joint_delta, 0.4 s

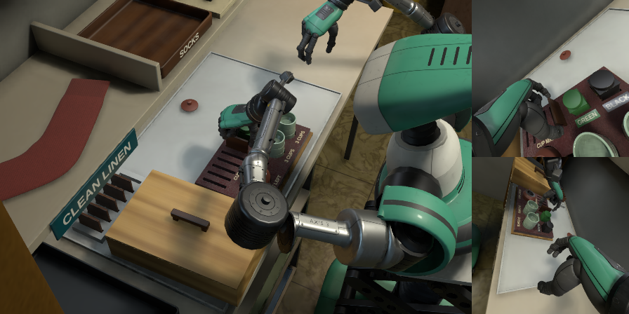R joints -7 80 60 121 117 -89 -23, 412 -322 958, 0 0 -100, 58 82 0, 62, tips 15 8 124, 24 85 125, 6 85 125, -10 40 66, -22 39 59. L joints 130 27 -97 113 70 -80 83, 530 -17 880, 1 1 -100, -100 9 -1, 46, tips 15 -5 124, 15 -88 126, 6 -44 64, -10 -42 57, -22 -41 52. Torso joints 102. Base. Camera 202 840 1866, 24 -61 -76, -93 -36 0

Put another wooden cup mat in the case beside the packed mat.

R502502501499502499502501t500500500i500500500m500499500r500500500l500500500 L527542516446545510399505t500503500i500497500m500501510r501504507l501502506 T499 B500500500
